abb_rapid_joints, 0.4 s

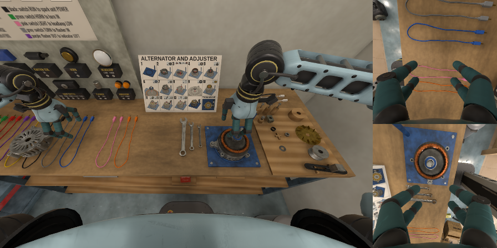R joints 105 52 -94 124 -78 91 65, 381 -156 215, 0 0 -100, -100 -10 0, 53, tips 19 -35 131, 19 35 131, -19 35 131, -19 -35 131. L joints 105 86 -107 101 -93 89 19, 417 474 147, -1 7 -100, 100 7 0, 66, tips 19 41 131, 19 -40 131, -19 -41 131, -19 41 131. Torso joints 741. Base. Head 0 54. Camera 126 1 579, 58 0 -81, 0 -100 0
T_ROB_R: MoveAbsJ [104.6,52.4,-94.1,123.7,-78.2,91.1,65.5], vmax, fine, tool0;
T_ROB_R: g_MoveTo 53.5;
T_ROB_R: Set_thumb [18.5,-34.9,131.2];
T_ROB_R: Set_index [18.6,34.8,130.9];
T_ROB_R: Set_middle [-18.6,35.0,131.2];
T_ROB_R: Set_ring [-18.6,-35.0,131.3];
T_ROB_L: MoveAbsJ [105.2,86.3,-107.4,101.3,-93.5,88.9,19.0], vmax, fine, tool0;
T_ROB_L: g_MoveTo 65.5;
T_ROB_L: Set_thumb [19.0,41.3,131.5];
T_ROB_L: Set_index [18.6,-40.5,131.1];
T_ROB_L: Set_middle [-18.6,-41.0,131.3];
T_ROB_L: Set_ring [-18.6,40.9,130.9];
Set_torso [741.4];
Set_base [0.0,0.0,0.0];
Set_head [0.1,54.4];

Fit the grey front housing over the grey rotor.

T_ROB_R: MoveAbsJ [104.6,52.4,-94.1,123.6,-78.2,91.1,65.4], vmax, fine, tool0;
T_ROB_R: g_MoveTo 53.9;
T_ROB_R: Set_thumb [18.5,-35.1,131.3];
T_ROB_R: Set_index [18.6,35.1,131.0];
T_ROB_R: Set_middle [-18.6,35.3,131.2];
T_ROB_R: Set_ring [-18.6,-35.3,131.3];
T_ROB_L: MoveAbsJ [100.1,87.7,-107.5,85.5,-104.0,85.4,11.4], vmax, fine, tool0;
T_ROB_L: g_MoveTo 66.3;
T_ROB_L: Set_thumb [19.0,41.7,131.4];
T_ROB_L: Set_index [18.6,-41.1,131.0];
T_ROB_L: Set_middle [-18.6,-41.9,131.3];
T_ROB_L: Set_ring [-18.6,41.8,130.8];
Set_base [0.0,0.1,0.0];
Set_head [0.0,54.4];
